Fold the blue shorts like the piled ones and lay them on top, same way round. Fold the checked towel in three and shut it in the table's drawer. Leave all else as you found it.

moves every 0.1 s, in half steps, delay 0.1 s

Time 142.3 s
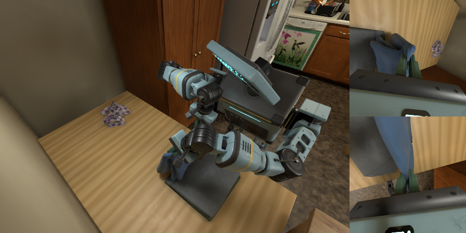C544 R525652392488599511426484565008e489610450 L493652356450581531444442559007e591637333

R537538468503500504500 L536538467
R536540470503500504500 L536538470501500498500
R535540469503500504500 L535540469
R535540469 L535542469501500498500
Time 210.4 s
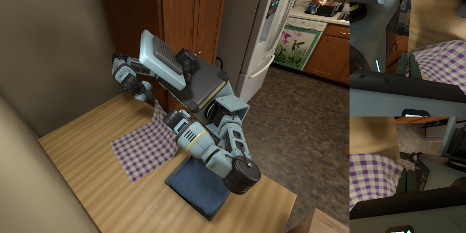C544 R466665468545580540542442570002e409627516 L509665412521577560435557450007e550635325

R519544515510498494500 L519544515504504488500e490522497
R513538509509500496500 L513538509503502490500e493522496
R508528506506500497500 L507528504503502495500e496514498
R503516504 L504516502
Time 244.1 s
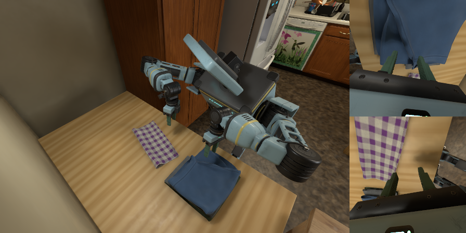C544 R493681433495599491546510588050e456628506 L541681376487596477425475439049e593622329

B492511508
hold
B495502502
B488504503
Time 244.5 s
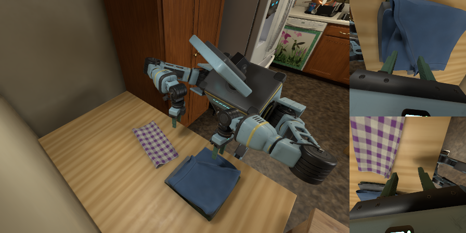C544 R499681429495599491544510589050e462628501 L548681373488596476426475438049e603622327

B478507506
B468510508
B460512510
B453514512
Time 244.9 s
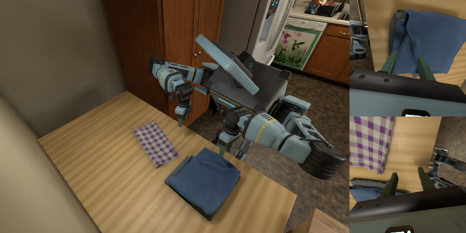C544 R509681432496599491542510590050e469628502 L559681377489596476427476436049e613622331

B447516514
B442517515
B439518515
B436519516
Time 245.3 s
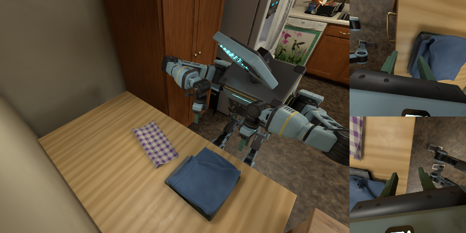C544 R533681439496599491538510592050e489628507 L586681386490596476430476433049e640622342

B435519517
B435519517
B437519516
R500500500 B440518515
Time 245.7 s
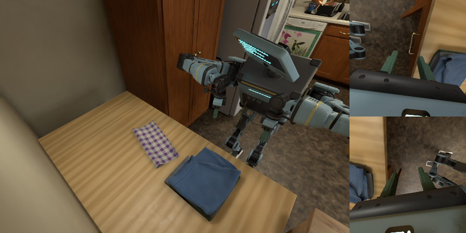C544 R562681449496599490534510594050e514628515 L617681399491596475433476430049e673622357

B444517514
B449515513
B455513512
B463511510
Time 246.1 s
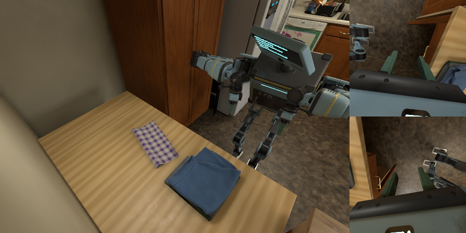C544 R585681458497599490530510595050e535628522 L642681411492596475436475427049e701622372

B471509507
B480506505
B489503503
hold
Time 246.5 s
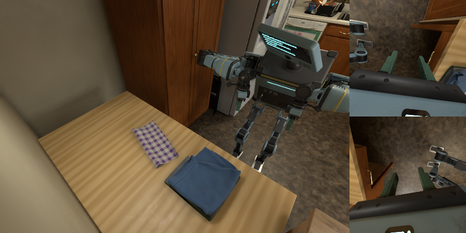C544 R596681463497599490528510596050e546628527 L654681417492596475438475426049e716622380

hold
hold
hold
hold
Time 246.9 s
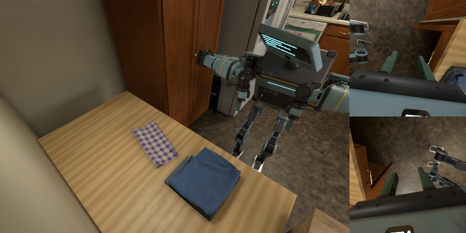C544 R596681463497599490528510596050e547628527 L654681417492596475438476425049e716622381

L487510495498500504495
L472522490494502508500
L458532485489502512500
L451536481488502514495
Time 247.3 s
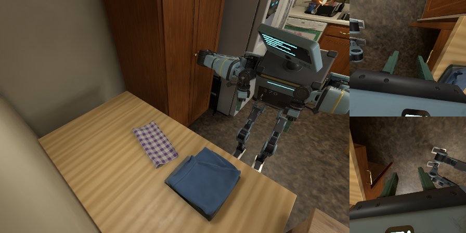C544 R596681463497599490528510596050e547628527 L650684415488595472438471427044e715623381

L445540480487504516500
L445540480487504516500
L445540480489502517500
L445540480488502519500e469524504
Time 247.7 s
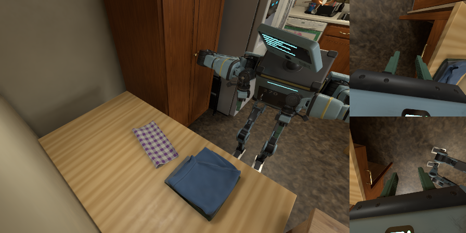C544 R596681463497599490528510596050e547628527 L638693411478590463441457432039e708629381

L445540480486504518500
L444538482487504516500
L445540480487502516500
L445540480486502518500
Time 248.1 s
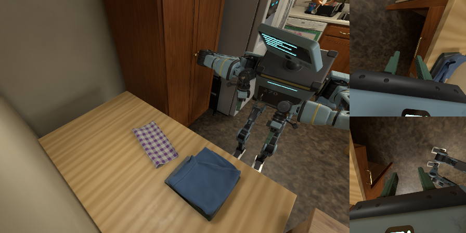C544 R596681463497599490528510596050e547628527 L626702406466583455445444438039e701635381

L447540481486504518500
L449538482489504517500
L457530484491502513500
L470522489493502510500
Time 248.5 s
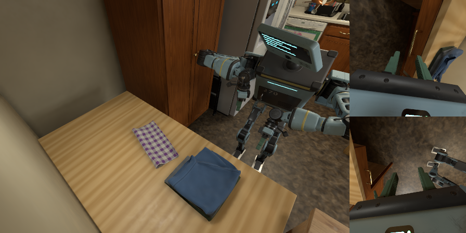C544 R596681463497599490528510596050e547628527 L615711402456574449451432445039e694643383

L485510494
L496502498499500502500
hold
L500500500
hold
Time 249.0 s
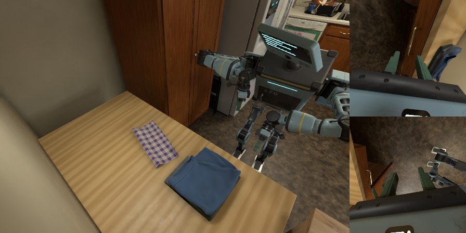C544 R596681463497599490528510596050e547628527 L612713401453571447453429447039e692646383

hold
L498500499
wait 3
L493508492500500500495e497498501
L487516482e497502501
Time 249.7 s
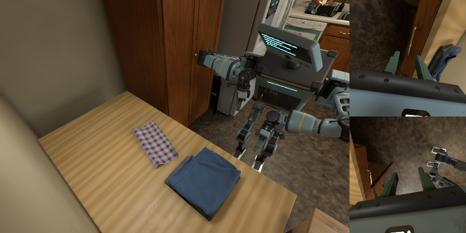C544 R596681463497599490528510596050e547628527 L612713400453571447453429447039e692646383

L480522474500500500495
L477528467
L477532467
L477532467
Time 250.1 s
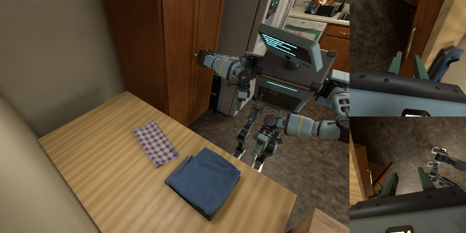C544 R596681463497599490528510596050e547628527 L608717395454571447453429447030e691648384

L474532468
L473534470
L474534473499500502497
L477534474
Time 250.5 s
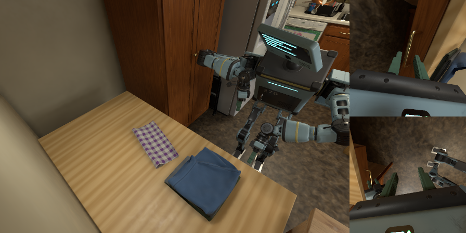C544 R596681463497599490528510596050e547628527 L602725388454571447453429447030e689653385

L482528479e486516509
L488522485e490508506
L493510492
hold
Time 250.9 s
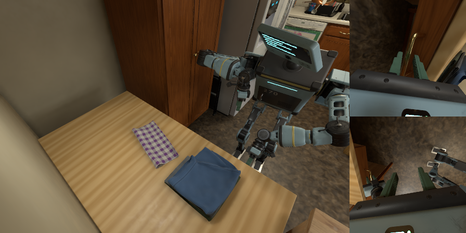C544 R596681463497599490528510596050e547628527 L598731383453570447453429447027e687657386

hold
L500500500
L500500500500500500494
hold
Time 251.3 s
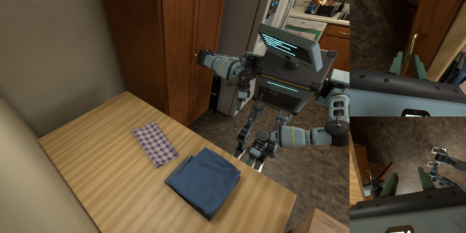C544 R596681463497599490528510596050e547628527 L598731383453570447453429447027e687657386

L500500500500500500494
L500500500500500500494
L500500500500500500494
L500500500500500500495
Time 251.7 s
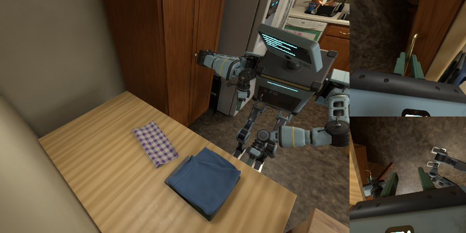C544 R596681463497599490528510596050e547628527 L598731383453570447453429447012e687657386

L500500500500500500496
hold
hold
L498498499500500500497
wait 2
L507498508
L516498517
L525498529
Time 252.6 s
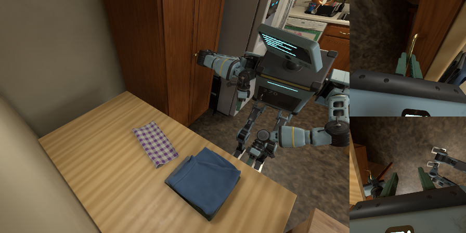C544 R596681463497599490528510596050e547628527 L598732383453570447453429447010e687657386

L532498537
L536498539
L534498538
L532498537
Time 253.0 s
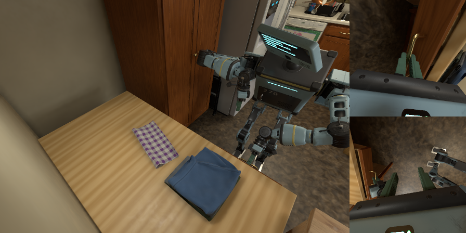C544 R596681463497599490528510596050e547628527 L604732390453570447453429447010e689658385

L534498538e504496497
L534498538
L534498538
L534498538
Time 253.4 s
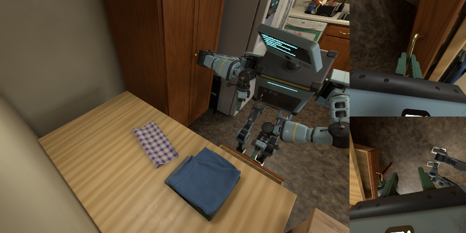C544 R596681463497599490528510596050e547628527 L611732398453570447454429447010e690658385

L534498538
L534498538
L534498538
L532498537e496502503
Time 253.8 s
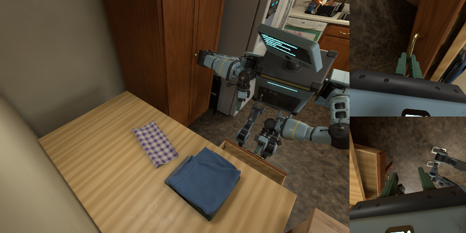C544 R596681463497599490528510596050e547628527 L618732406453570447453429447010e691659384

L532498537e494502503
L533498540e494506503
L533498540
L526498532
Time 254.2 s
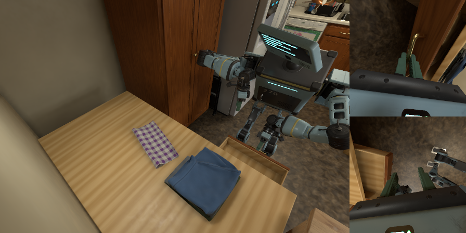C544 R596681463497599490528510596050e547628527 L625732413453570447454429447010e690661385

L519496524
hold
L503496506
hold
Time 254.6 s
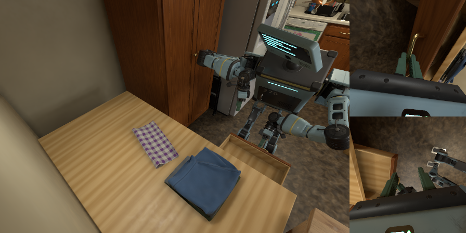C544 R596681463497599490528510596050e547628527 L629732418453570447453429447010e689663386

hold
L506496510
L511496517
L517496523
L522496527503500499500
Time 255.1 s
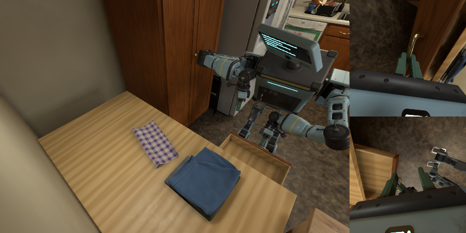C544 R596681463497599490528510596050e547628527 L631732420453570447453429447010e689663386

L523496530
L523496530
L523496530
L521496529e485506510
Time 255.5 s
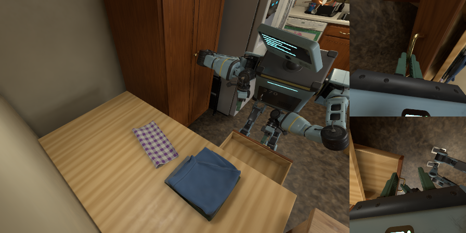C544 R596681463497599490528510596050e547628527 L635732425454571447453430447010e688666387

L521496529e476494512
L521496529e469486515
L518496525e472486515
L512496520e478488511
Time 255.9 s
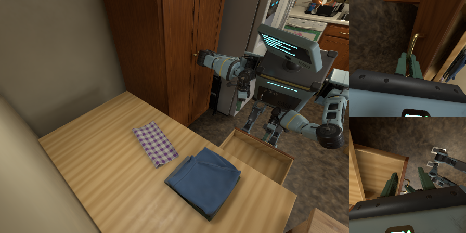C544 R596681463497599490528510596050e547628527 L640731430454571447453430447010e684665389

L507496513e487492507
hold
hold
hold
L500496504502500501520
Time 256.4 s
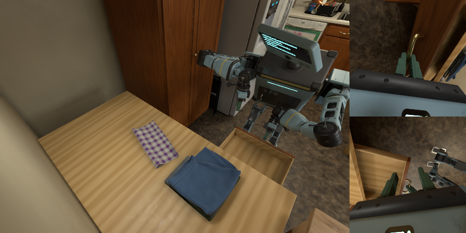C544 R596681463497599490528510596050e547628527 L641731431454571447453430447010e681664391

hold
hold
hold
hold
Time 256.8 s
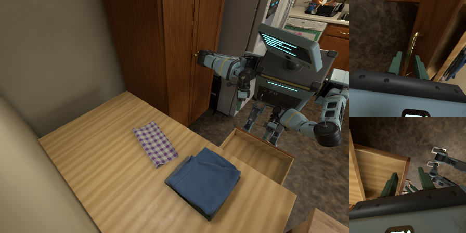C544 R596681463497599490528510596050e547628527 L641731432453571448453430446030e681663391

hold
hold
R496500495500500500511 L507492508506500494500
R490500488 L515482515511500488500
R484500483 L514470512517500482500
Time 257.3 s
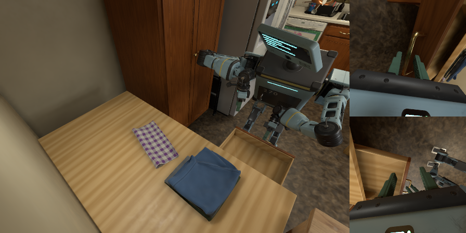C544 R595681463497599490528510596061e547628527 L642730433456574450451433444030e681663391

R480500478 L509462505522500480500
R477500474 L505454498525500479500
R477500474 L503448495526500477500
R477500474500504500500 L500446491521500482500
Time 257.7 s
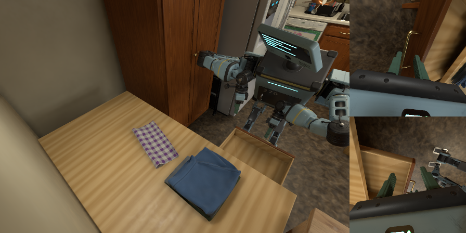C544 R591681458497600490528510596061e547629525 L644721434468587463443451434030e688656386

R477500474499510502500 L497446485516498486500
R479498475499512502500 L494446477514496487500e534454486
R479498475500514500500 L491444470513496489500
R479498475500514500500 L486444463512498490500
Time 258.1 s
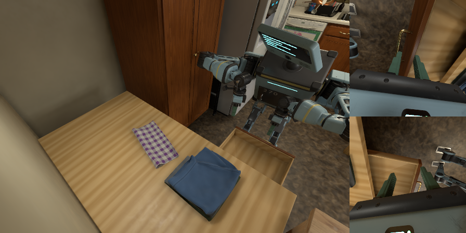C544 R586681452496599490534510593061e547630523 L643709430479594474440466428030e696645382

R480498474500514500500 L484446458510496489500
R478498473499512502500e506490485 L482452457510496489500
R476498474499512502500 L482460457509496491500
R476498472500510500500 L480464456507496495500
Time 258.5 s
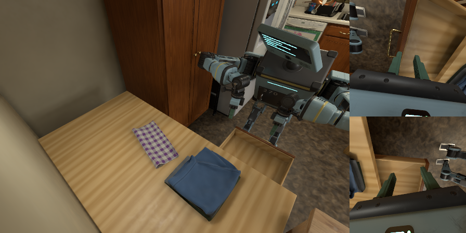C544 R582681446495599491544510589061e548629520 L640697421486597482439477424030e703639380

R476500469500506500500 L479468455504498497500
R473500470500504500500 L477470454504498497500
R473498470500504500500 L475470453504496497500
R474498468497506501500 L473470449e501484503
